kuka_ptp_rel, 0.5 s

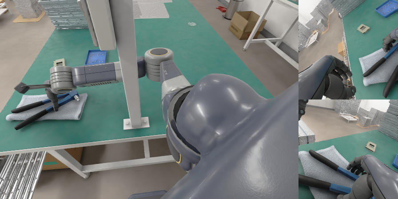R joints 37 78 -90 85 42 -57 82, 643 -122 27, 18 30 -94, 95 -29 10, 67, tips 15 6 124, 21 88 125, 4 88 125, -13 89 122, -28 89 109. L joints -9 77 -5 42 17 -84 -18, 703 40 137, 0 1 -100, -84 54 1, 24, tips 15 -27 124, 21 -66 125, 4 -66 125, -12 -67 122, -28 -69 110. Torso joints 399. Camera 82 -62 507, 40 -51 -76, -79 -62 0

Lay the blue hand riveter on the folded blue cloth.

R: PTP_REL {A1 2.32, A2 5.71, A3 2.86, A4 -0.40, A5 8.65, A6 -1.45, A7 -6.63}
R: GRIP(68.4)
R: SET_thumb({thumb_x 0.0, thumb_y 1.1, thumb_z 0.0})
L: PTP_REL {A1 -0.01, A2 0.22, A3 0.00, A4 -0.14, A5 0.01, A6 -0.09, A7 0.02}
SET_torso({t1 -1.5})
